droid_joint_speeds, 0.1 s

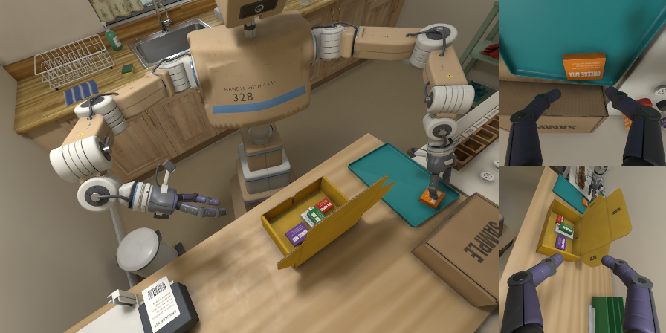R joints 105 40 -90 58 -64 55 90, 525 -198 1144, 11 86 -50, 73 28 63, 56, tips 0 -37 146, 0 36 147. L joints 103 53 -112 83 -64 -17 61, 522 488 926, 40 25 -88, -52 85 0, 64, tips 0 41 146, 0 -40 147. Torso joints 498. Base. Camera 783 -116 1609, -60 3 -80, 19 97 -12

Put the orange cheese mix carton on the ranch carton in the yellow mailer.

[0.00, 0.00, 0.00, 0.00, 0.00, 0.00, 0.00, 0.55, 0.000, 0.000, 0.000, 0.000, 0.000, 0.000, -0.12, 0.03, -0.01, 0.01, 0.12, -0.06, -0.02, 0.33, 0.000, 0.000, 0.000, 0.000, 0.000, 0.000, 0.000, 0.000, 0.000, 0.00]
